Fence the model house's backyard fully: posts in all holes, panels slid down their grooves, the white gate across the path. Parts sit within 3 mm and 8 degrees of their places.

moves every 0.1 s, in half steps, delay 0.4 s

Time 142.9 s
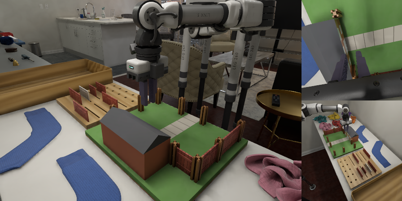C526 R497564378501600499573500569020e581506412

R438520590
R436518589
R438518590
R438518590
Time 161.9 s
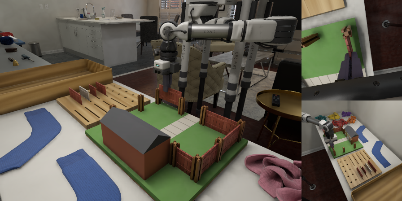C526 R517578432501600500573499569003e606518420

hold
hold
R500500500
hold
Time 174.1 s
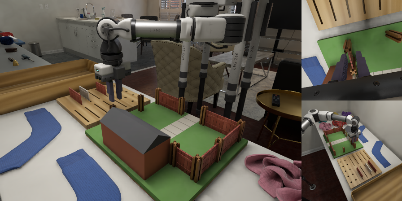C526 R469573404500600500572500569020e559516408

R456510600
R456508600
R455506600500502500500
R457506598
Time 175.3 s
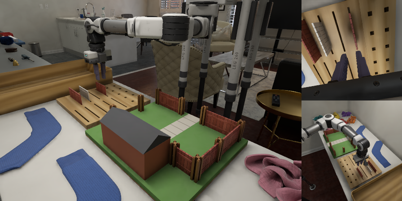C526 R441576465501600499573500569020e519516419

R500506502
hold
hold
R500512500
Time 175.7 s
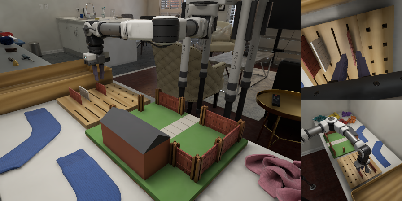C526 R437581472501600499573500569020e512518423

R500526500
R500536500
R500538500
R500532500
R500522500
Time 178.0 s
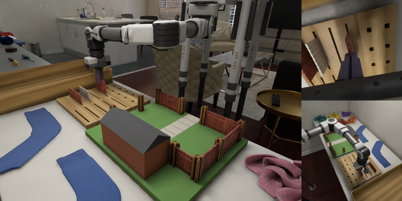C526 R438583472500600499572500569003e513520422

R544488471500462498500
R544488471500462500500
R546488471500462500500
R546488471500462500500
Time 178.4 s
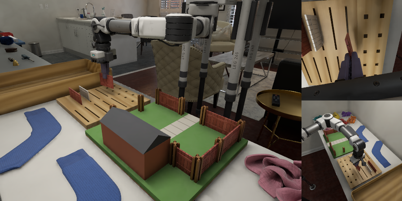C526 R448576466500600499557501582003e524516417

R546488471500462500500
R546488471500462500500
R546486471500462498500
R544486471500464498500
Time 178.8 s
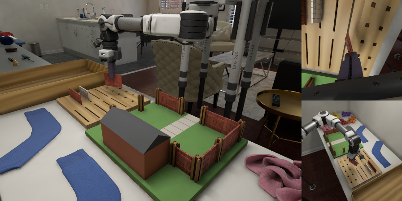C526 R457573459500600499532501595003e534514413

R544488471500464500500
R546488471500462500500e557500494
R546488471500462500500e559496497
R544488469500462500500e559494499
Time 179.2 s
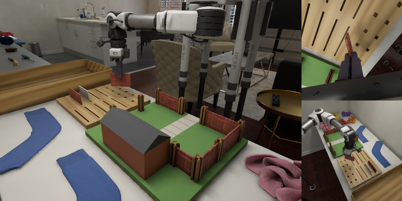C526 R466571454500600499509501600003e546511410

R546488469500462498500
R546488471500462498500
R546488471500464500500
R546488471500464500500
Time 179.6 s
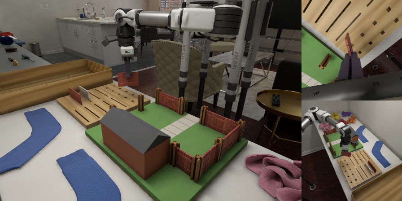C526 R476568447500600499478501598003e558510409

R548488469500462500500
R550492467500466500500
R550500467500476500500
R539508474500486500500
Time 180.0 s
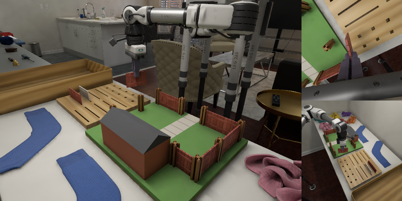C526 R486565441501600500453501588003e570508410

R522514484
R507514493
R502508498
hold
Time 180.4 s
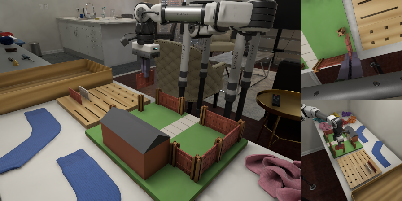C526 R496564435500600500434500575003e584507412

hold
hold
hold
R498504498
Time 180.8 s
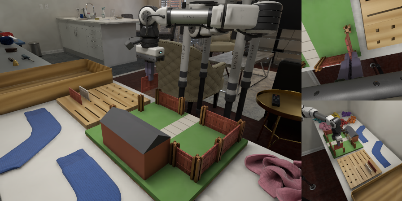C526 R499566433500600500432500573003e587508413

R498508498
R498510498
R500510500
R500510500
R500510500
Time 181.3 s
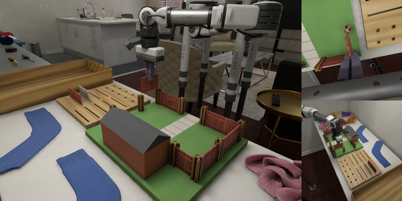C526 R499567432500600500432500573003e587508413

R500512500
hold
R500504500
hold
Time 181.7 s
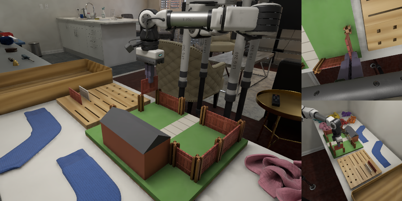C526 R499569432500600500432501573003e587509413

hold
hold
R500512500
R500528500
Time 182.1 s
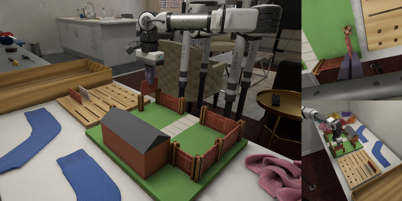C526 R499570432500600500432500573003e587510413

R500542500
R500550500502500500500
R500550502
R500546500
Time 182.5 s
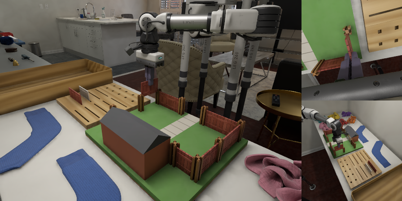C526 R499572432500600500432500573003e587511413

R500536500
R500524500
R500510500
hold
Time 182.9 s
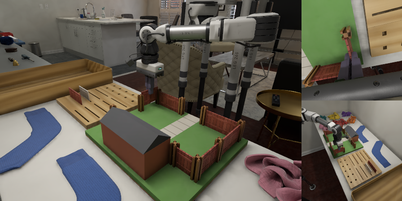C526 R499582432500600501432500573003e587515412

hold
R500500500500500500517
hold
hold
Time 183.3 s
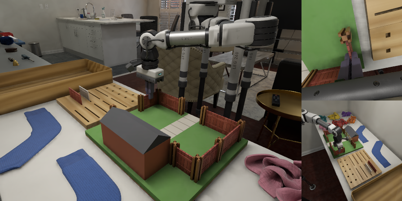C526 R499586432500600500432500573003e586518412

hold
hold
hold
hold
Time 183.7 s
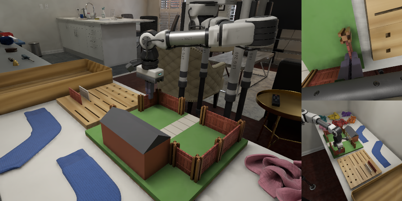C526 R499586432500600500432500573003e586518412

R500486500e502500500
R498468500
R492454501
R479450506500502500500
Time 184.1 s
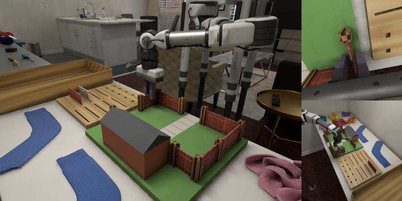C526 R499586432500600500432500573020e586518412

R454460511500512500500
R430476516500524500500
R422490517500532500500
R428498518500536500500
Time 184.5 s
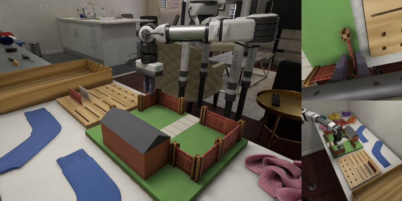C526 R498579432500600500432500573020e586516412

R434502517500538500500
R436502517500540500500
R436502517498540500500
R434502515498538502500
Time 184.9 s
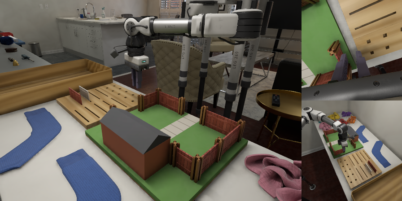C526 R486575435500600500443500582020e572513409

R434502515500538502500e433512506
R434502515500538500500
R434500517500540500500
R434500517500540502500
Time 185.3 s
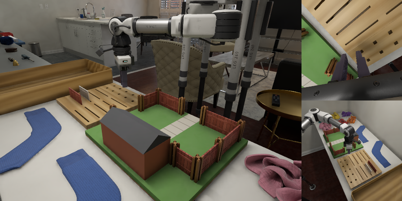C526 R472575438501600500468500595020e557513409

R436502515500538502500
R436502515500538500500
R434502517500538500500
R434502517500538502500
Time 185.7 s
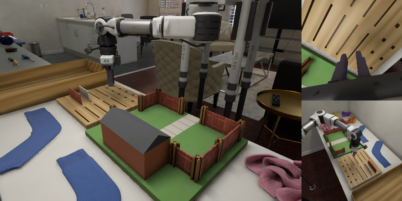C526 R457575442501600500500500600020e542515411

R434502515500538502500
R434502515500538500500
R434502515500540500500
R434502517500540502500
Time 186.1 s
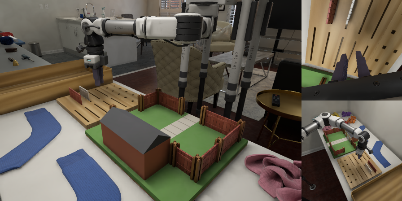C526 R443575445501600500527500596020e529516414

R432502516498538502500
R428504516498536502500
R432510516500528500500
R440518515500518500500
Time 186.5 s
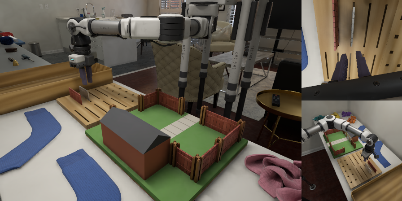C526 R429576448501600500553499585020e516516421

R461520510
R481520504500502502500
R494514499
hold
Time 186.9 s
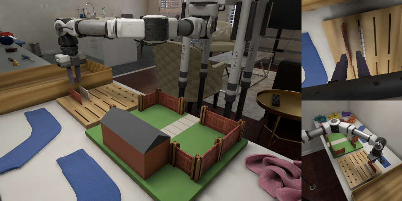C526 R415577452501600500571499570020e503518429

hold
hold
R502510500
R502524500
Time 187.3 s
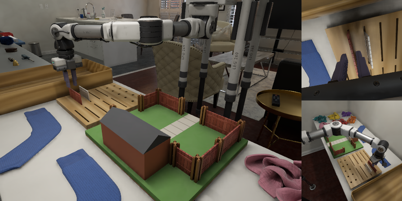C526 R411581453500600500573500569020e499520433

R500536500
R500538500
R500532502500502500500
R500522502
hold
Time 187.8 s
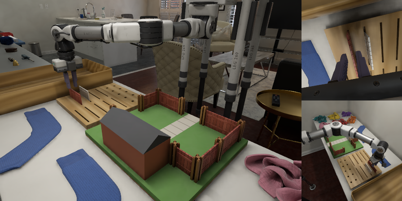C526 R411583453500600500573500569020e499521433

hold
R500500498500500500480
hold
R500500500
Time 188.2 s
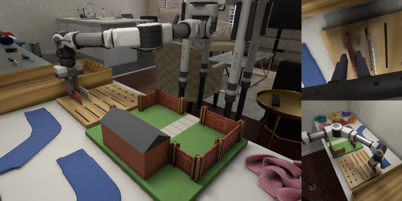C526 R411590453500600499573500568020e498524434

hold
hold
hold
R500498500
R500484500
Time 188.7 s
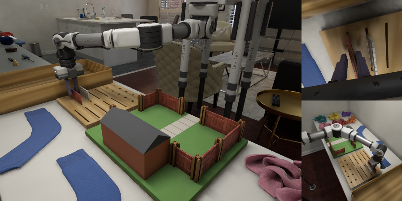C526 R411590453500600499573500568016e498524434

R502466498
R511450493500498500500
R522444486500494500500
R537450474500484500500
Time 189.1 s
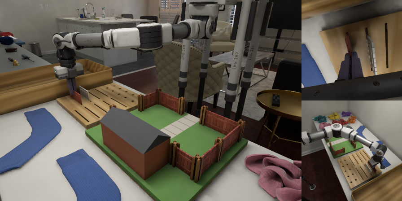C526 R411590453500600499573500568003e498524434

R550462465500472500500
R554476464500464500500
R550484467500462498500e546498467
R548488469502462498500e548500469
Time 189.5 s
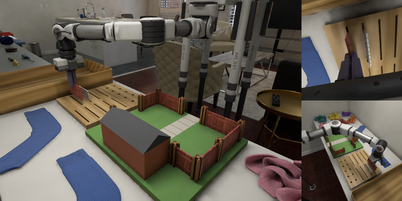C526 R413581452500600499572500569003e501519432

R546490469502462500500e548496471
R548488469500462500500
R548486469500462498500
R548486469500462498500
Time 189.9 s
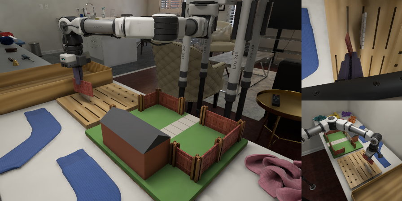C526 R425574444500600499551500586003e511516424

R546488469500462500500
R546488469500462500500
R546488469500462500500
R548488469500464500500
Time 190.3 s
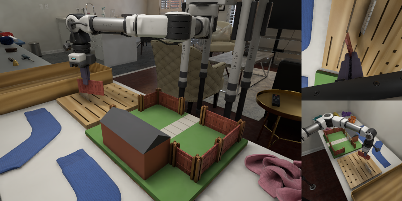C526 R435572437501600500525500597003e521515418

R548488469500464500500
R548488467500462498500
R546488467500462498500
R546488469500462500500
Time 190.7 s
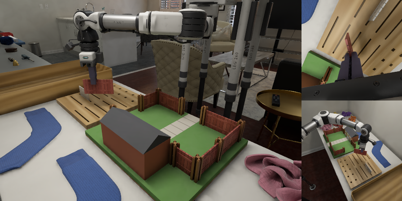C526 R444569431500600500498500600003e531513414

R548488469500462500500
R548486469500462500500
R548486469500462500500
R548488467500462500500e551498496
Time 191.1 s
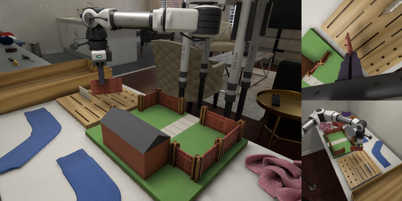C526 R454567424501600500471501596003e542511411

R550490465500464498500
R552498466500472498500
R548504469500482500500
R533512478500490500500
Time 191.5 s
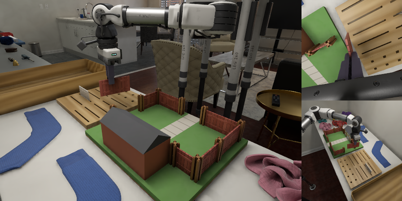C526 R464564418500600500446500584003e553508410

R515514490
R504512496
hold
hold
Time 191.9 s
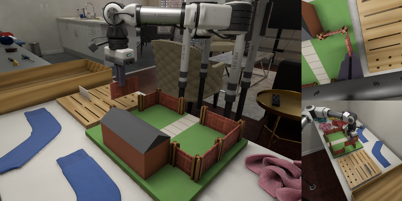C526 R475564411500600500432500573003e563509409

hold
hold
R498504500
R498508500
R500510500
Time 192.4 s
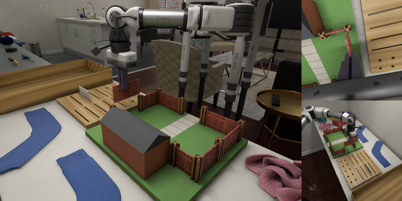C526 R476566410501600500431501572003e565509409

R500510500
R500510500
R500510500
R500510500
R500508498
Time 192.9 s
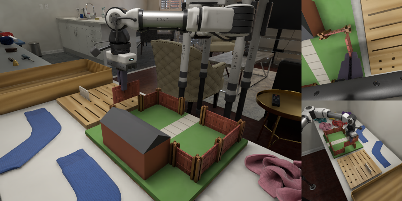C526 R476567410501600500431501572003e565510409

hold
R500502500
hold
hold
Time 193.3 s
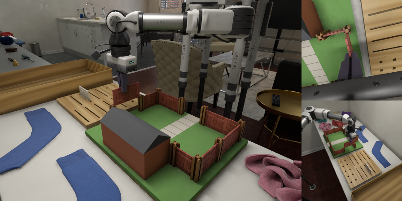C526 R476569410501600500431501572003e565511409

R500512500
R500528500502500502500
R500542500
R500548500
R500550500
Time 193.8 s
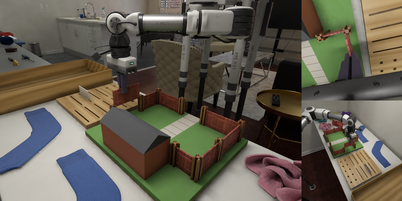C526 R476570410501600500431501572003e565511409

R500548500
R500536500
R500522500
R500510500
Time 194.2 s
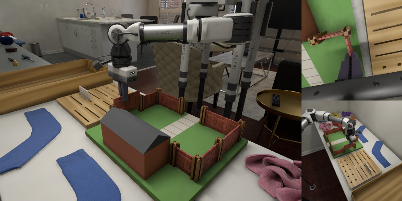C526 R476579410500600501431500572003e566516409

R500504500
hold
hold
R500502500500500500517
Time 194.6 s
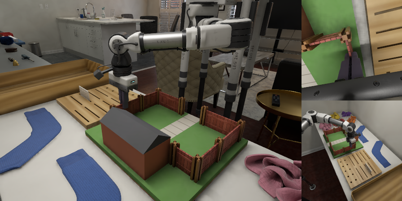C526 R476586410500600500431500572003e565519408

hold
hold
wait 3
R500490500
R500476500
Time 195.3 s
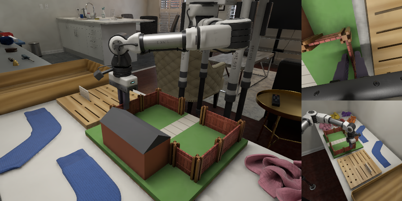C526 R476586410500600500431500572020e565519408

R496460504
R489450509500502500500
R476454519500510500500
R462470534500522500500
R453484541500530500500
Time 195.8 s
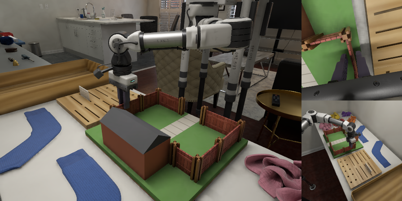C526 R476584410500600500431500572020e566518408

R455494541498536500500
R459500538498538500500
R462502536500538500500e455512503
R462502534500538500500
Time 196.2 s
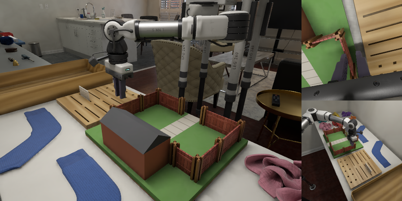C526 R471575414500600500437500577020e561514409

R460502534500538500500
R460502536500538500500
R460502536500538500500
R462502534500538500500
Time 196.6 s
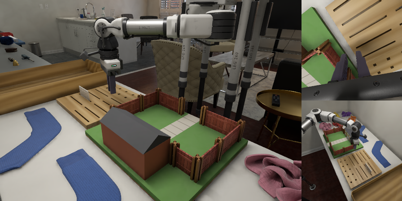C526 R463574421500600499456500590020e551514409

R462502534500536500500
R462502536500536500500
R460502536500538500500
R460502536500538500500
